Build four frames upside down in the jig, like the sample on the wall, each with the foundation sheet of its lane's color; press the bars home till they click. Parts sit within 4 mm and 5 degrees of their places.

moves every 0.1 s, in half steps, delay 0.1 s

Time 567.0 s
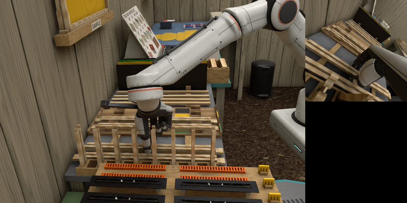C525 R491634444501600500512500599023t521539676i533584678m509584678r486557593l470556584e581532447

Ri498491497m500491496r500500496l501501496
Rr500500496l501501497
R501494502r499500496l501501497
R502472506r499501496l500501497
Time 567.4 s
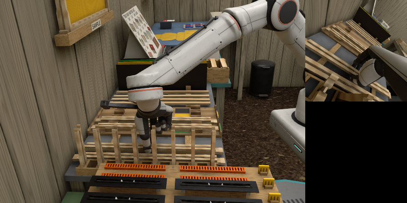C525 R491634444501600500512500599022t521540676i533584678m509584677r486557587l470557578e581532447

R502448516
R506450550r500501496l500501497
R510470585
R513486604r500501497l500501497
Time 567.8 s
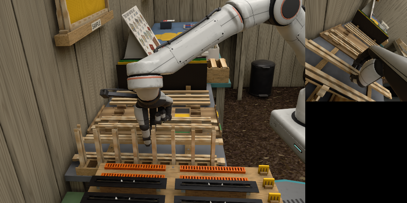C525 R491626449500600500512500599022t522540676i533584678m509583677r486558583l469558575e584528450

R514492608
R515498610t501518496r499502499
R515498610
R514498608r499502499
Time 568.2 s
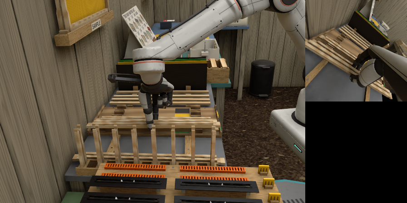C525 R494625471501600499511501599022t521540676i533584678m509583677r486559580l469559572e588521460

R514498606
R514500606
R513500596
R510510570
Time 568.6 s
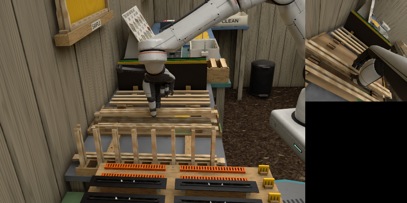C525 R497625494501600499511501599022t521541677i533584678m509584677r485561579l469559572e592518469

R506518542
R501514518
R502502506
hold
